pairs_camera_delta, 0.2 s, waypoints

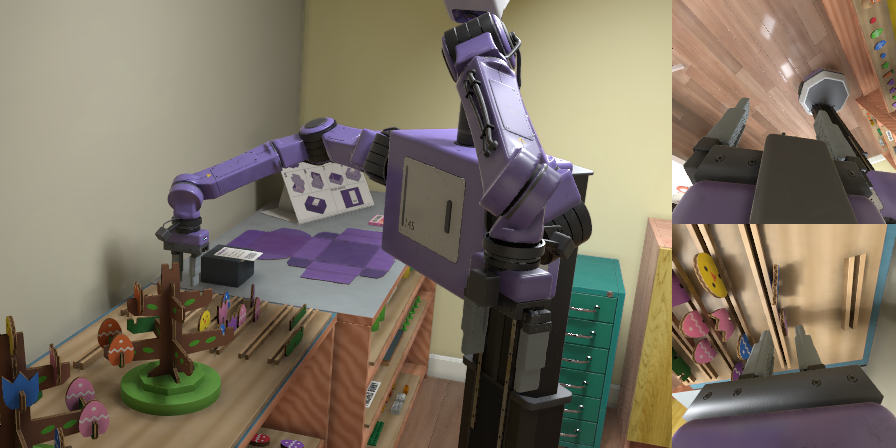R -355 130 1958, -6 96 27, -96 -13 26, 32. L 193 162 979, -6 96 27, -44 -27 86, 94. Base. Camera 1560, 6 -96 -27

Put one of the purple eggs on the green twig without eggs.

R: position x=+0 y=+1 z=+0 rotation rx=+0.1 ry=+0.1 rz=+0.2 | L: position x=-1 y=+0 z=+0 | base forward=+0 left=+0 turn_left=+0.0
